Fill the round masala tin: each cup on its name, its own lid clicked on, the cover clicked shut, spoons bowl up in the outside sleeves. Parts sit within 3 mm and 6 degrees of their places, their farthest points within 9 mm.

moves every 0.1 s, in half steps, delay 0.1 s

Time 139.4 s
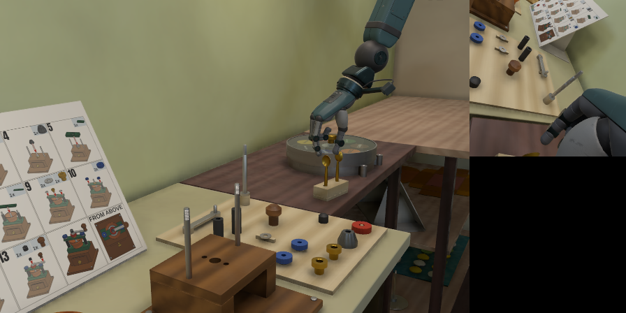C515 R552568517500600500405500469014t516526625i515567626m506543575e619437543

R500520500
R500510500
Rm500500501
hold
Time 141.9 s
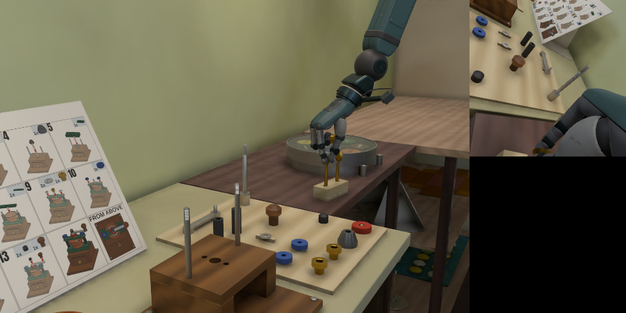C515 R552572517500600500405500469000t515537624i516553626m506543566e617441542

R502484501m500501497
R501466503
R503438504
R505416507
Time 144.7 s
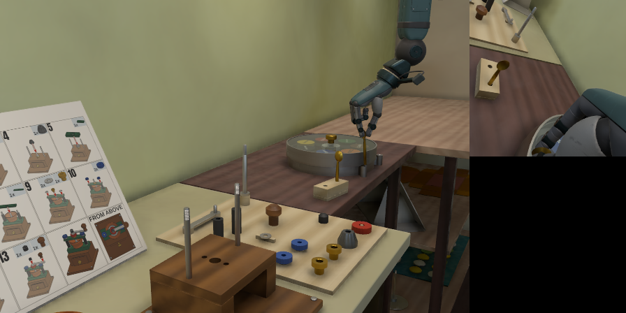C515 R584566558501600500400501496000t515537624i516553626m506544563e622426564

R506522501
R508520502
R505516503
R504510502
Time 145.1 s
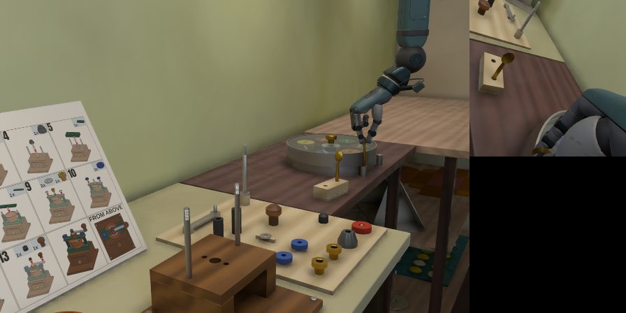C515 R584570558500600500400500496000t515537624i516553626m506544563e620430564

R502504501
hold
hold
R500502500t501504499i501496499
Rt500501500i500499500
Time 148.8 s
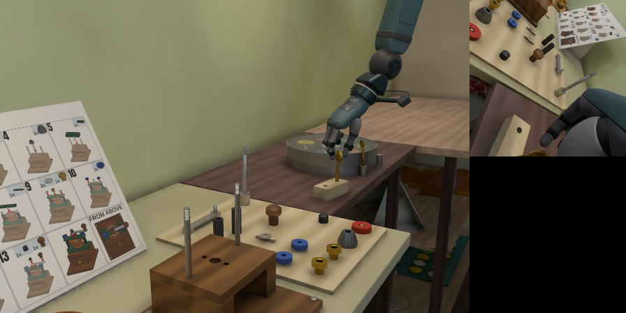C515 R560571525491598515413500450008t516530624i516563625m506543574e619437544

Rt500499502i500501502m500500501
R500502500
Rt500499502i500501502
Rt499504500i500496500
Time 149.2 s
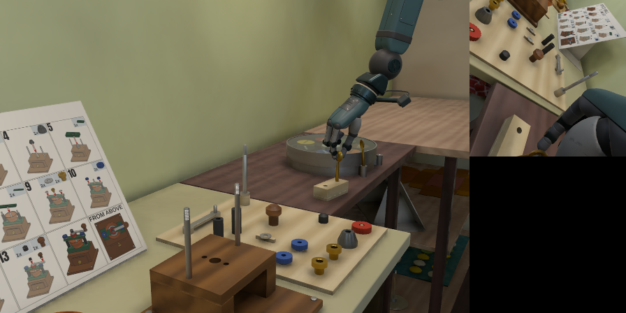C515 R560571525491598515413500450002t516534624i516558625m506543574e619437544

Rt499506500i500494500
Rt500506500i501494500
Rt500501500i500497500
Rt501504498i501495497m500500499
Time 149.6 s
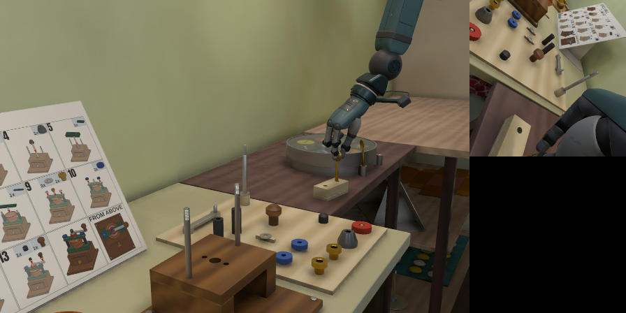C515 R560572525491598515413500450000t515537625i516556626m506543574e619437544

Rt501508497i501492496m500500497
hold
Rt501509497i501492497m500500497
Rm500500497
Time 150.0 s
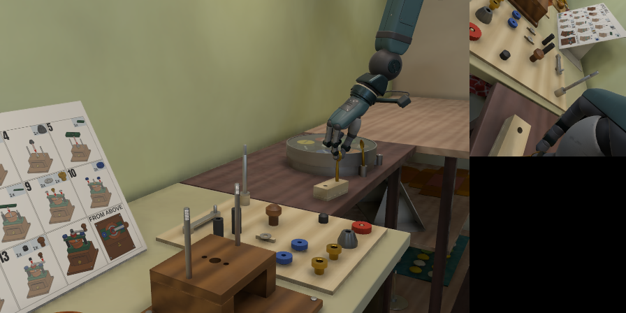C515 R560572525491598515413500450000t515538624i516554625m506543572e619437544

Rm500500497
Rm500500497
hold
Rm500500497
hold
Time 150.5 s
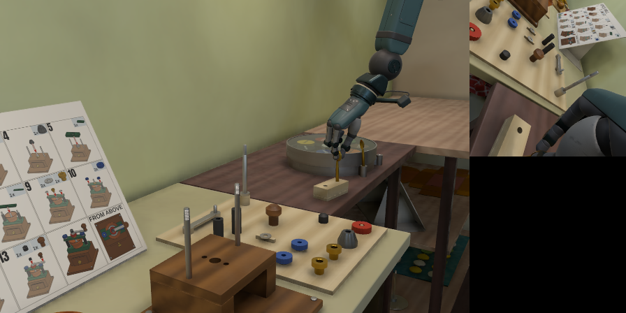C515 R560572525491598515413500450000t515538624i516554625m506544567e619437544

hold
Rm500500497
hold
R502498501
R502484501m500501499
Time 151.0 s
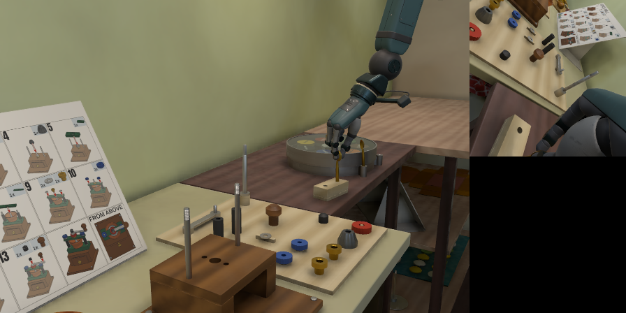C515 R560572525491598515413500450000t515538624i516554625m506544564e619437544

R501464503
R505434509500502500500
R511412519
R521402535500506500500
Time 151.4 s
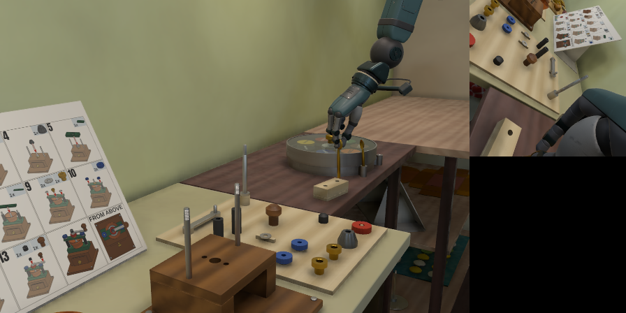C515 R561562526491598515413500451000t515538624i516554625m506545563e622431546

R534408554501510498500
R546428574501514498500
R555452587500516500500
R561478594500518500500
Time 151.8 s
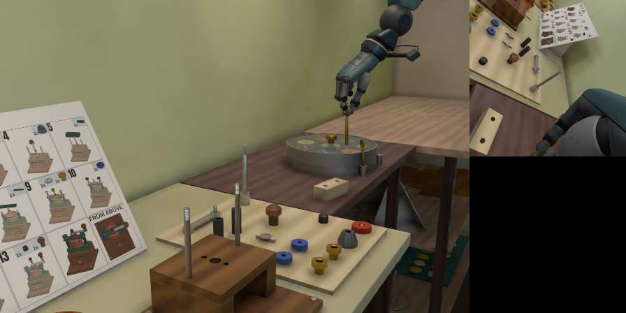C515 R568545538492598516410500457000t515538624i516554625m506545563e633415553

R565496599501520498500
R567510600501522498500
R568518598500524500500
R571522597500524500500
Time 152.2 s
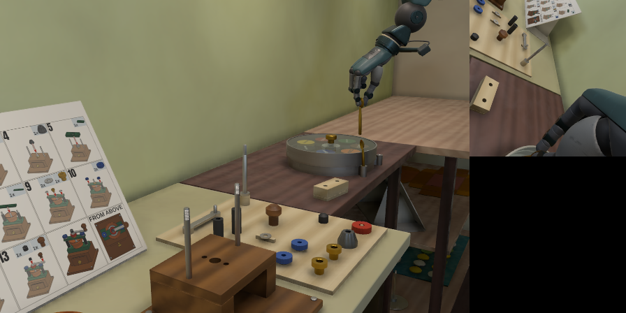C515 R581545558495599516404500471000t515538624i516554625m506545563e638409562

R572522595501526498500
R572528595501526498500
R569536592501528498500
R560552578501524498500
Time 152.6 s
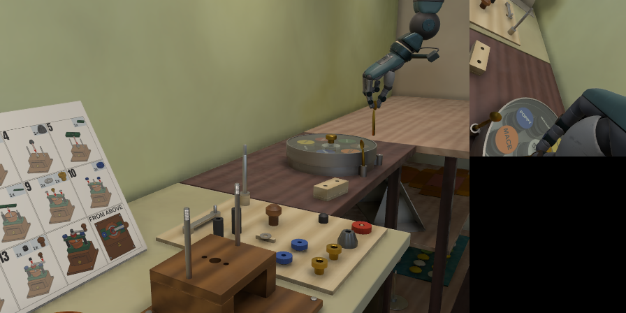C515 R596550576498599517401500489000t515538624i516554625m506545563e637409572

R546564560502518501500
R529560536502512501500
R514548518
R505526507
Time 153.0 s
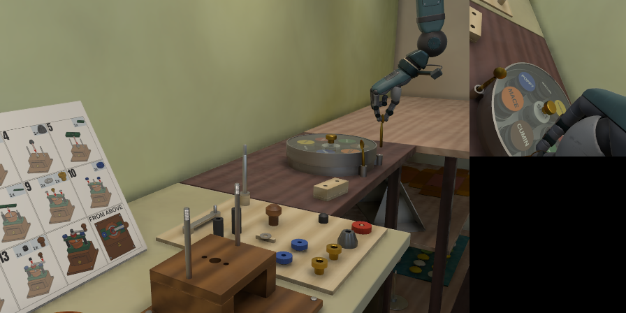C515 R604561586500599517400500501000t515538624i516554625m506545563e628420582

hold
hold
hold
R497504501
R496508503
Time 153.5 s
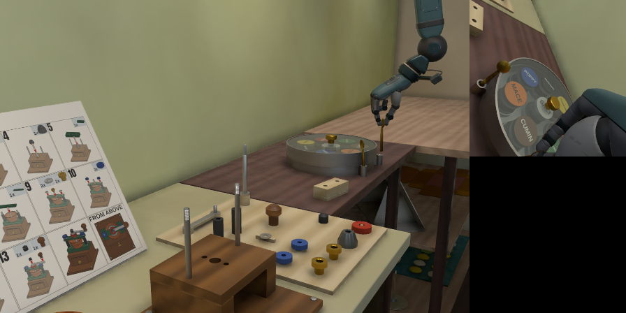C515 R604564587500598517400500501000t515538624i516554625m506545563e626423583

R496512505
R496516503
R498522499
R501524498
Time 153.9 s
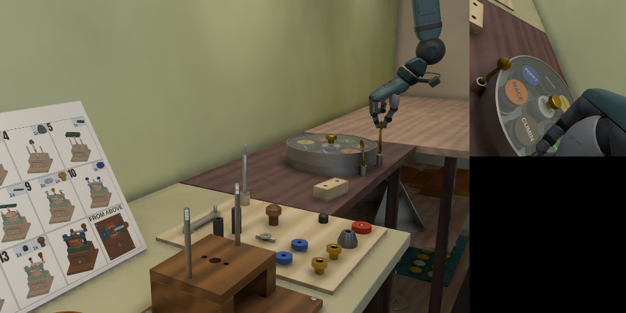C515 R603566587500598518400500501000t515538624i516554625m506545563e624426584

R501522498
R501520498
R501516498
R501510498
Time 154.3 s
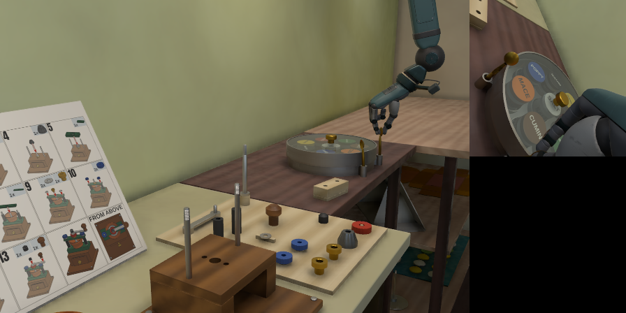C515 R603570587500598517400500501000t515538624i516554625m506545563e621431584

hold
hold
hold
R500502500t500504499i501496499
Rt500501500i500499500
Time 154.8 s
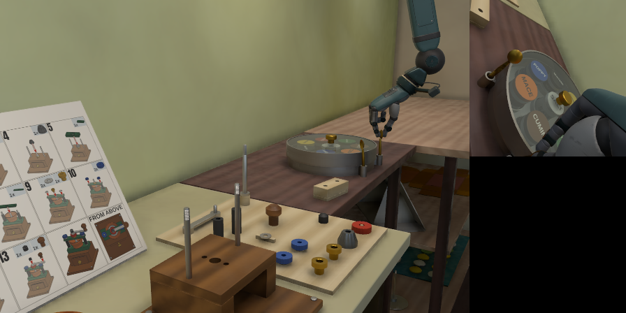C515 R604572587500598517400500501000t515538624i516555625m506545563e620432584

Rt500498500i500502500
Rt500496500i499504500
Rt500489500i499511500m500500502
Rt500484500i499516500m500499505
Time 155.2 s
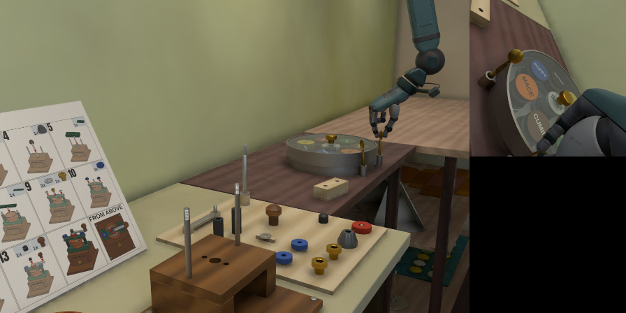C515 R604572587500598517400500501001t515535624i516557625m506545563e620433584

Rt500488500i499512500m500499504
R500498500t500494500m500499507
R497486496500498500500m500500504
R493474488500496500500m500500506
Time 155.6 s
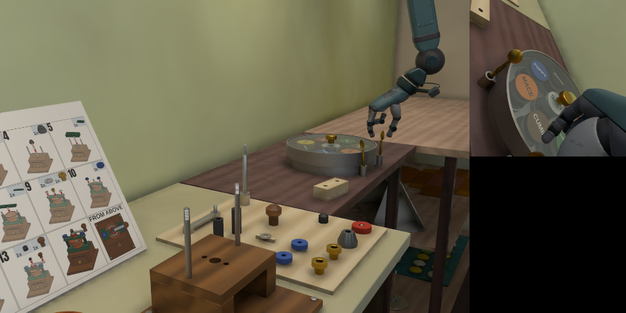C515 R604572587500598517400500501020t515522624i515571626m507543569e620433584

R476464468496494500500m500500502
R459462447491494500500m500500502
R443468430485496499500m500500502
R438480421480502499500
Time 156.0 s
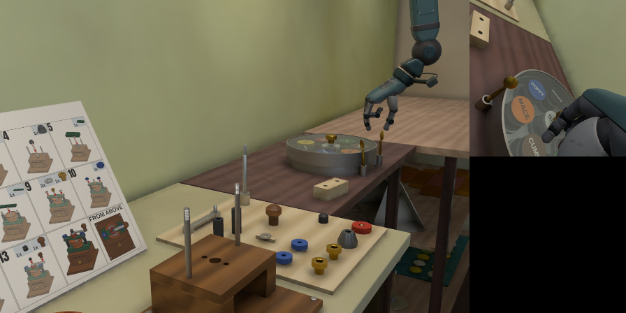C515 R598565579499599513400500497020t515522624i515571626m507543573e623425578

R437488420480502499500
R444496424484500501500
R457504441490498502500
R474512463496498500500
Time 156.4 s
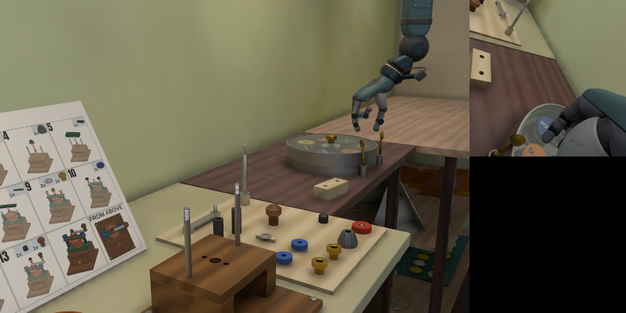C515 R586563563500600501400500498020t515522624i515571626m507543574e624423568

R487510480498498499500
hold
hold
hold
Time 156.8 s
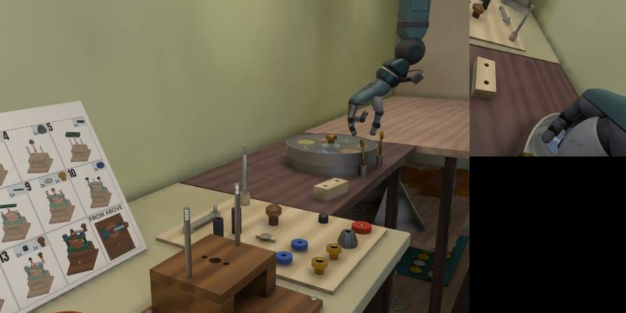C515 R583565559501600500400501497020t515522624i515571626m507543574e623425565

R500516500t500505500i500494500
R500532500
R500536500t500505500
R500528500i501496499m500500499
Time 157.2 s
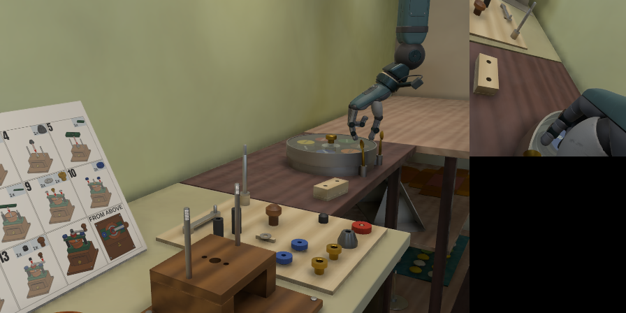C515 R584569559501600500400501497014t515526624i515567626m507543574e621427564

R502516501t500507499i501492498m500500497
Rt500501500i500499500m499500500
Ri500502500
R500500500
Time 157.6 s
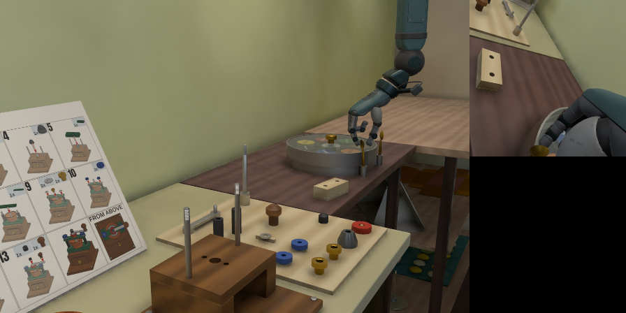C515 R584572559500600500400500497007t515530624i516562625m506543573e619431564

Rt500504500i500497500
R500502500i500497500
R498502499
R498502499t500504500i500496500
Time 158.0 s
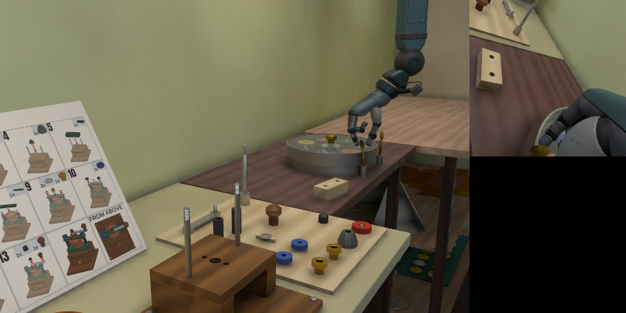C515 R584572559500600500400500497005t515533624i516562625m506543574e619431564

Rt500504500
hold
Rt500504500i501496500
Rt500504500i501496500
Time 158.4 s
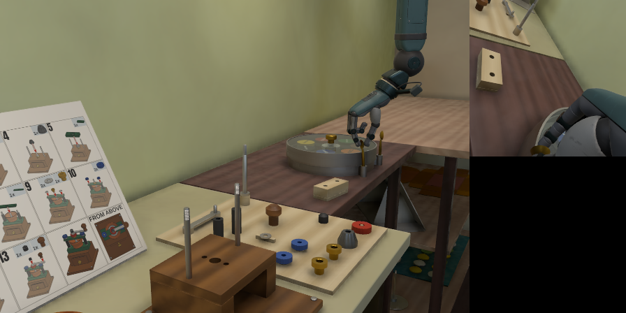C515 R583572559500600500400500496000t515537624i516558625m506543574e618432564

Ri500496500
Rt500501500i500499500
Rt500504498i500496498m501500498
Rt500507497i501493497m501500497
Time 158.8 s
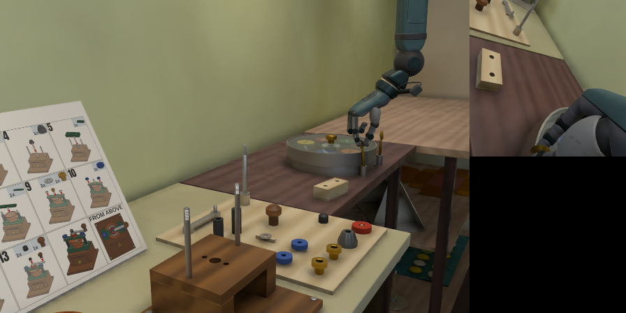C515 R583572559500600500400500496000t515538625i516557626m506543574e618431564

hold
Rt500508498i501493498m500500497
Rt501507498m500500497
Rm500500497
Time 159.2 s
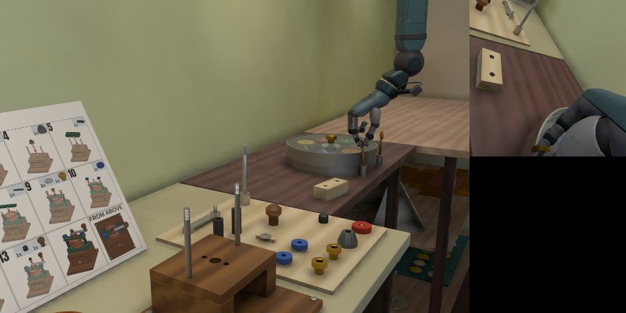C515 R583572559500600500400500496000t515539624i516556625m507543571e618432564

Rm500500497
hold
Rm500500497
hold
Rm500500497
R504500497
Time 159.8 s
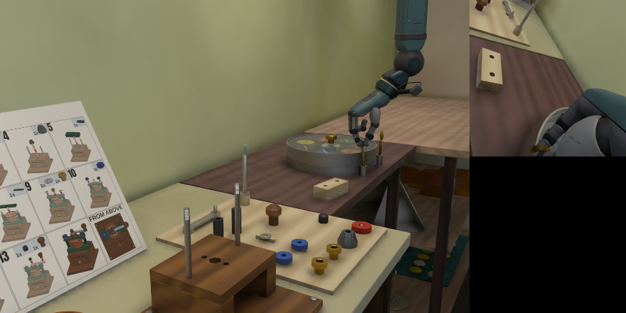C515 R583572559500600500400500496000t515539624i516556625m507544566e618432564

R506500496
R509498495500498500500m500501498
R508498497
R505498498
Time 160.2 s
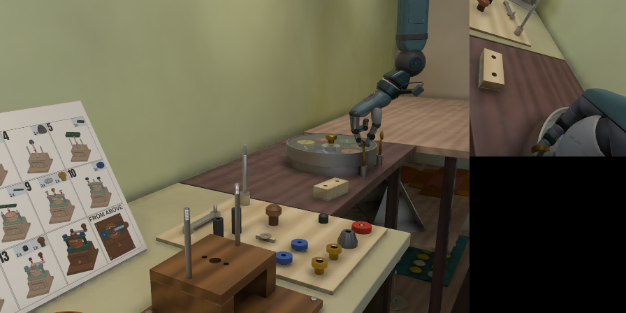C515 R584572559500600500400500496000t515539624i516556625m507544564e619431564

hold
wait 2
Rt500504499i500496499
R500502500t500499500i500499500
Rt500498500i500502500
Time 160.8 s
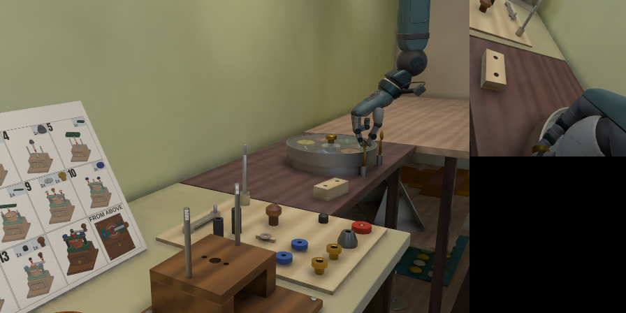C515 R585572558500600500400500496000t515539624i516556625m507545563e619431564

Rt500496500i499504500
Rt500489500i499511500m500500502
Rt500477500i499523500m500497504
Rt500480500i500520500m500499507
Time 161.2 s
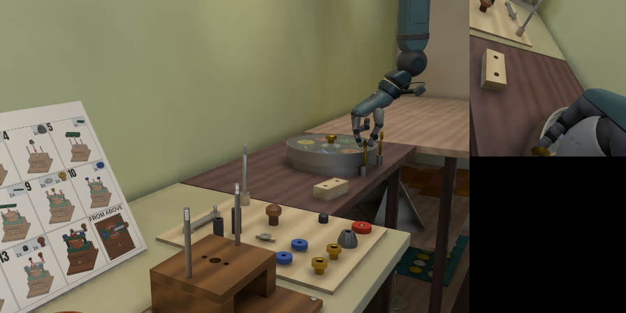C515 R585572558500600500400500496007t515532624i515562625m507545564e618431564

R500498500i500513500m500500504
R500490500m500500506
R502476501m499500505
R501458503
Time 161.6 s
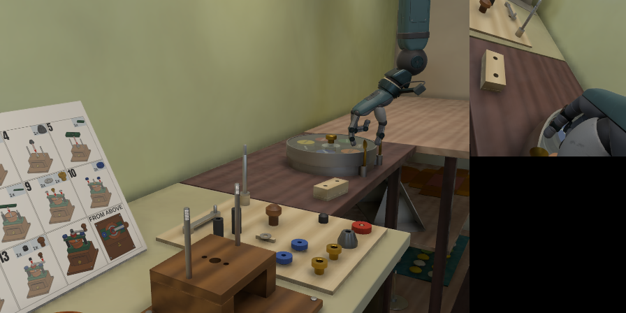C515 R585571558500600500400500496032t515515624i515579626m507543571e619431564

R500444504500502500500
R498438513500504500500
R498442521500506500500
R498456523500506500500
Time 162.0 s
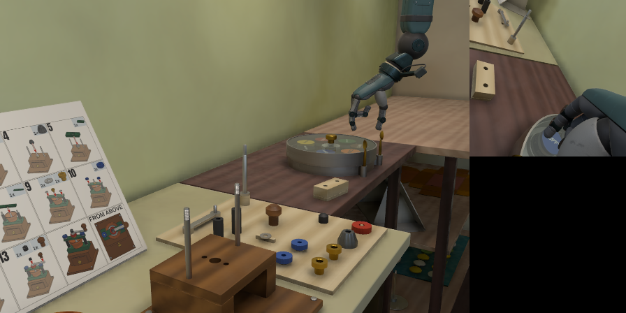C515 R585560560500600500400500497032t515514624i515579626m506543574e626421565

R499472520500504500500
R498486513
hold
R499500502500500500500
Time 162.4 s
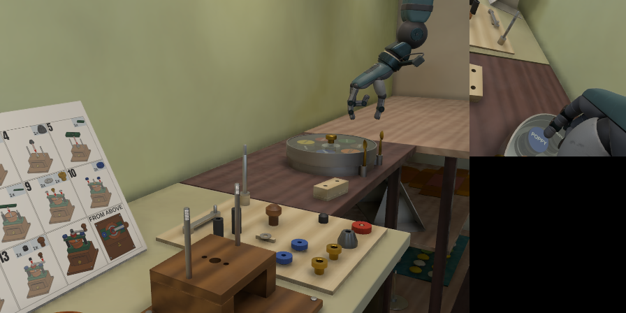C515 R585554563500600500400500500032t515514624i515579626m506543574e631415567

hold
hold
hold
hold
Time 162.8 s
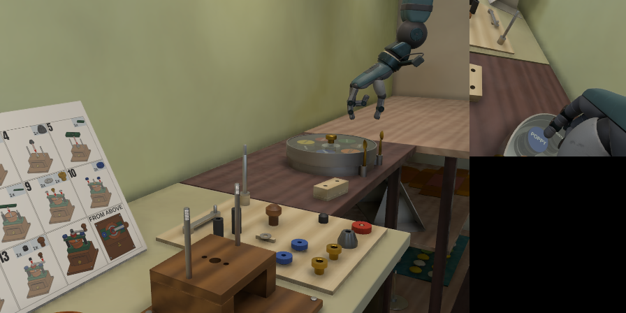C515 R585555563500600500400500500032t515514624i515579626m506543574e631415567

hold
hold
hold
hold
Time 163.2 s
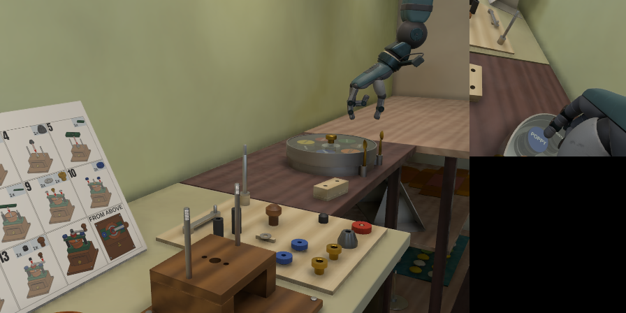C515 R585555563500600500400500500032t515514624i515579626m506543574e631415567

done
